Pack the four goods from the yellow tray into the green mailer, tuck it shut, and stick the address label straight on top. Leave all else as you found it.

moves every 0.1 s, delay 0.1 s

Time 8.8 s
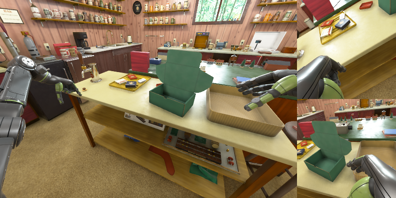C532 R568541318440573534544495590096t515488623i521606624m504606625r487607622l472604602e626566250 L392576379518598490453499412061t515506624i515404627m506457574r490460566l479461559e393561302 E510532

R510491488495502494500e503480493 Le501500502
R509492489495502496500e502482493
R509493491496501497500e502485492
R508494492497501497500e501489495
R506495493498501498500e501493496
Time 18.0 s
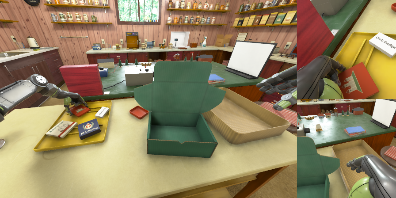C532 R575536310451583526547500588096t515488623i521606624m504606625r487607622l472604602e627553245 L395596378517598487450497414053t516496624i515399625m506457574r490460566l479461559e383553292 E510532

Lt500499500
Lt500495500i500505501r500499500
Lt500489500i500511502m500500497r500499498l500500498
Lt500482499i500517503r500500497l500500497
Li500515502m500500497
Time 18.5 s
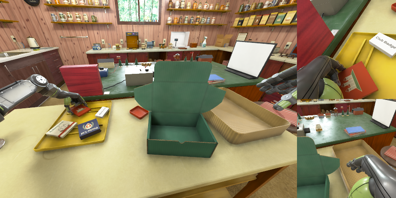C532 R575536310451583526547500588096t515488623i521606624m504606625r487607622l472604602e628553245 L395596378517598487450497414045t515491624i515404626m506456572r491460565l479461558e383553292 E510532

Lt500483498i500517501m500500497r500500497l501499497
Lt501483498m500500497r500500497
L500499499m500500497l501499498
Li501516502m500500497r499500497l500500498
hold
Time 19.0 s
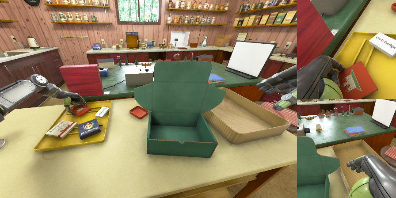C532 R575536310451583526547500588096t515488623i521606624m504606625r487607622l472604602e628553245 L395596378517598487450497414044t515489624i515405626m506456568r491460561l479460555e383553292 E510532

Lm500500497r500499497l500500498
L501496499
L502492498
L506484496501499500500m500499498r499499499l500499499
L511476493501498500500e493488489
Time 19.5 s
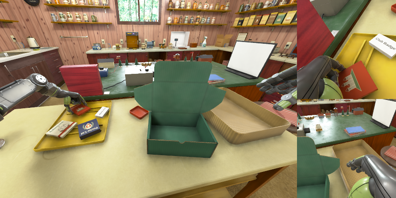C532 R575536310451583526547500588096t515488623i521606624m504606625r487607622l472604602e628553245 L396595378517598487450497414044t515489624i515404626m506456564r491459557l479460552e383552291 E510532

L518468488501497500500
L525464483500496500500r500498499l500499499
L532467479500496500500
L538472477501496499500
L542479474501496499500
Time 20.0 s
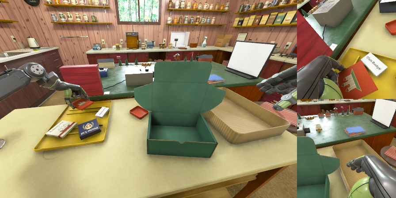C532 R575536310451583526547500588096t515488623i521606624m504606625r487607622l472604602e628553245 L408579370517598489455498411044t515489624i515404626m506455563r490457556l478458551e378547283 E510532

L545484471500496499500
L547487470500496499500
L547488470500495499500e496497491
L547489470500495500500e499492495
L546489470500496500500
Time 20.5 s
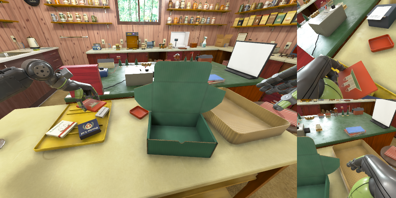C532 R575536310451583526547500588096t515488623i521606624m504606625r487607622l472604602e627553245 L429573356519598491462499407044t515489624i515404626m506455563r490457556l478458551e373547276 E510532

L547488470500496499500
L547489470500496499500
L547489472500496499500
L548491474500495499500e514479515
L550493477500495499500e520474519
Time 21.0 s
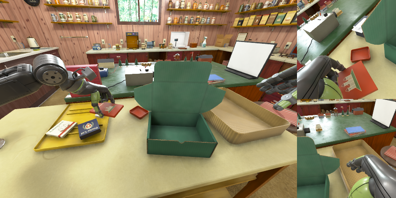C532 R575536310451583526547500588096t515488623i521606624m504606625r487607622l472604602e627553245 L454568341519598493470499405044t515489624i515404626m506455563r490457556l478458551e376541279 E510532

L551495480500496499500e526473523
L553497484500496499500e532472526
L553499487500495499500e539471527
L554500489500495499500e545471527
L554500491500496500500e549474526
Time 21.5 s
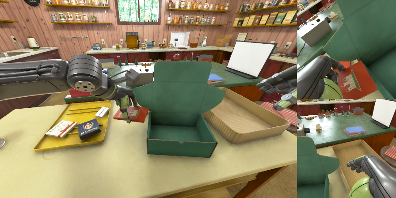C532 R575536310451583526547500588096t515488623i521606624m504606625r487607622l472604602e627553245 L481567331520598496479500402044t515489624i515404626m506455563r490457556l478458551e391526291 E510532

L554500494500496500500e554476523
L554501496500495499500e556480520
L554501497500495499500e558484516
L553502498501496499500e558488513
L548501499501496499500e553492509
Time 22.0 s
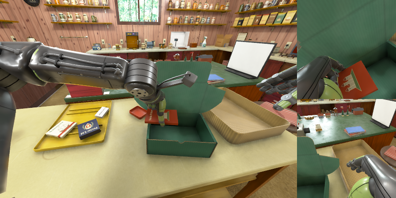C532 R575536310451583526547500588096t515488623i521606624m504606625r487607622l472604602e627553245 L513568328520598497488500401044t515489624i515404626m506455563r490457556l478458551e420514302 E510532

L540500499501496499500e545496505
L528500499e532498502
L517500499500499500500
L506499499
L501498499
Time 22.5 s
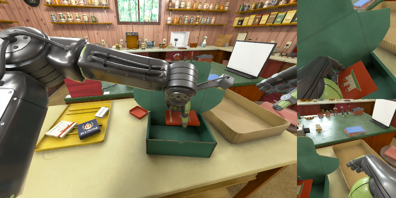C532 R575536310451583526547500588096t515488623i521606624m504606625r487607622l472604602e627553245 L529569327520598499493500400044t515489624i515404626m506455563r490457556l478458551e441512305 E510532

L499498499501500499500
hold
hold
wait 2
L498498499
L497498499
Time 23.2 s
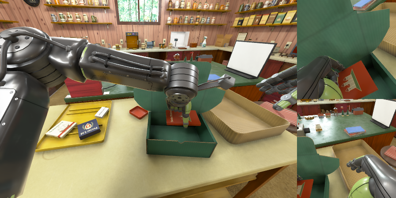C532 R575536310451583526547500588096t515488623i521606624m504606625r487607622l472604602e627553245 L530569327521598500493501400044t515489624i515404626m506455563r490457556l478458551e441512305 E510532

hold
L498499499
hold
hold
L500503500
L501508500
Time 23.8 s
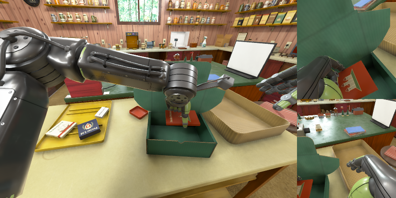C532 R575536310451583526547500588096t515488623i521606624m504606625r487607622l472604602e627553245 L529569327521598500493501400044t515489624i515404626m506455563r490457556l478458551e441512305 E510532

L502517500
L503525501
L503533500
L503537500e512514508
L502538499e512514508
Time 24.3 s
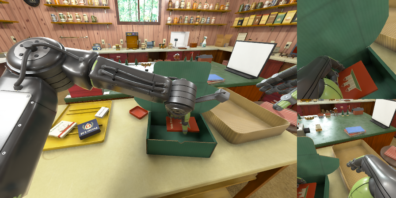C532 R575536310451583526547500588096t515488623i521606624m504606625r487607622l472604602e627553245 L531578328521598500493501400044t515489624i515404626m506455563r490457556l478458551e444517308 E510532

L501533499500500500500e511514507
L500525498
L500518498
L500510499
L499505499t501488499i500512501
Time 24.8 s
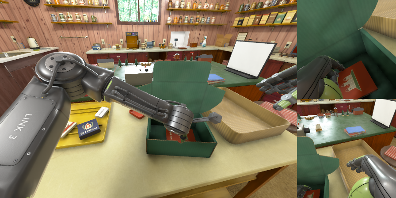C532 R575536310451583526547500588096t515488623i521606624m504606625r487607622l472604602e627553245 L532596328521598499493501400044t515489624i515404626m506455563r490457556l478458551e449524312 E510532

Lt501496500i500504501
Lt500501500i500499500
L499498500t500503500i500497500
Lt500505500i501496499
Lt500515500i500494499m500501505r500502504l500502504
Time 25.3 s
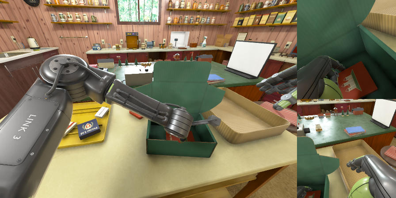C532 R575536310451583526547500588096t515488623i521606624m504606625r487607622l472604602e627553245 L533598328521598500493501400048t515491624i515402626m506455563r490457556l478458551e449525312 E510532

Lt500512500i500497499m500502507r500501504l500501503
Li500502501m500502507r500502507l501502506
Lt500501500i500505501m500500506r500500504l500500503
Lm500499504r500500503l500500503
Lm500499503r500500502l500500502
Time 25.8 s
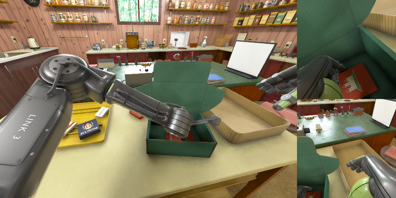C532 R575536310451583526547500588096t515488623i521606624m504606625r487607622l472604602e627553245 L533598328521598500493501400060t515504624i515400626m506458570r490459562l478460556e449525312 E510532

Lr500500502
hold
Lr500501501l501500501
Lr500501501
Ll500501501
Ll500501501
L499498499
L499495499
L498490499
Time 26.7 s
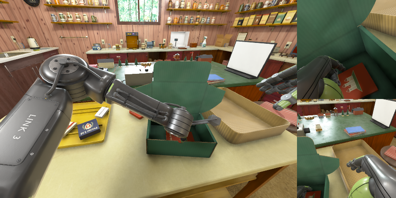C532 R575536310451583526547500588096t515488623i521606624m504606625r487607622l472604602e627553245 L533598328521598500493501400060t515504624i515402626m506457574r490460566l479461560e449525312 E510532

L497479500
L495469500e491484492
L492460500e487480489
L488455499t500506499i500493498e482480489
L480459499t500508499i500492498e474483489
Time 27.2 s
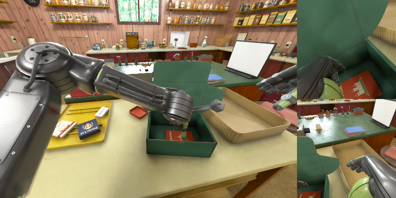C532 R575536310451583526547500588096t515488623i521606624m504606625r487607622l472604602e627553245 L531586328521598500493501400060t515504624i515402626m506457574r490460566l479461560e445519309 E510532

L471467499499501499500
L461478499499501498500
L453486499499501498500
L449491499499501497500e444506486
L447492499499501497500
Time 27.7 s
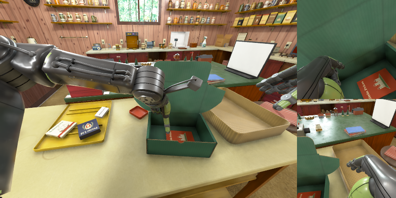C532 R575536310451583526547500588096t515488623i521606624m504606625r487607622l472604602e627553245 L514571328523597498492500400072t515512623i515394624m506457574r490460566l479461560e424515304 E510532

L446494499499502498500
L446495501499502498500
L446496504499501498500
L447497507499501498500e453526471
L447498509499501498500e458527469
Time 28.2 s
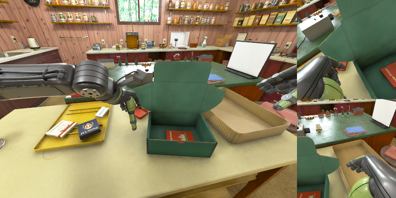C532 R575536310451583526547500588096t515488623i521606624m504606625r487607622l472604602e627553245 L484568329528596496489499401072t515512623i515394624m506457574r490460566l479461560e394525293 E510532

L447498510500501498500e462530468
L447499510500501498500e467532468
L447501510499501498500e473531469
L446503508499501498500
L446504507499502498500
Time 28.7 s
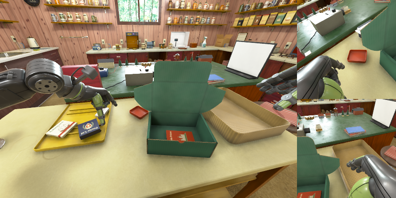C532 R575536310451583526547500588096t515488623i521606624m504606625r487607622l472604602e627553245 L459568334533594494487498401072t515512623i515394624m506457574r490460566l479461560e375541276 E510532

L447505506499502498500
L447505505499501498500
L446506504499501498500
L447505505
L447505505499501499500
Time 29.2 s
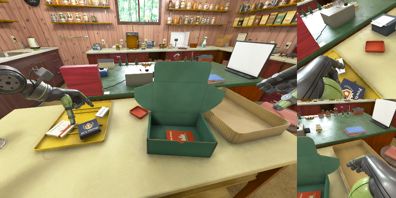C532 R575536310451583526547500588096t515488623i521606624m504606625r487607622l472604602e627553245 L427571337538592491483497401072t515512623i515394624m506457574r490460566l479461560e367556261 E510532

L447506505499501498500
L447506505499501498500
L449506505499502498500
L454505504
L461504503499501499500
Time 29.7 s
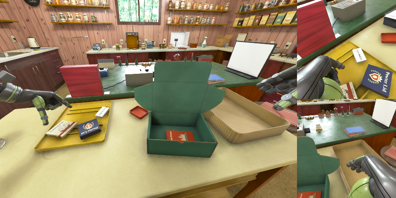C532 R575536310451583526547500588096t515488623i521606624m504606625r487607622l472604602e628553245 L400574340542590489480497402072t515512623i515394624m506457574r490460566l479461560e366561254 E510532

L472502502
L483501502
L492500501
L498499500500500500500
hold
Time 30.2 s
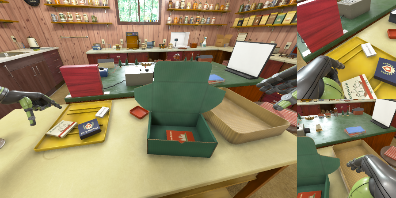C532 R575536310451583526547500588096t515488623i521606624m504606625r487607622l472604602e628553245 L389575341543590488480496402072t515512623i515394624m506457574r490460566l479461560e366560255 E510532

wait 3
L502499501
L503499501
hold
hold
L501499500
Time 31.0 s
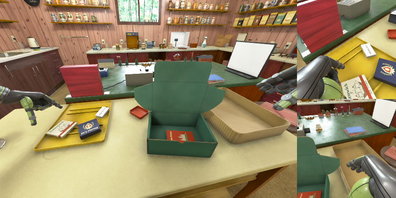C532 R575536310451583526547500588096t515488623i521606624m504606625r487607622l472604602e628553245 L389575342543590488480496402072t515512623i515394624m506457574r490460566l479461560e366560255 E510532

hold
L502501500
L503506500
L504512500499501499500
L507520500498501498500
L509527500497501498500
L509531499497501499500
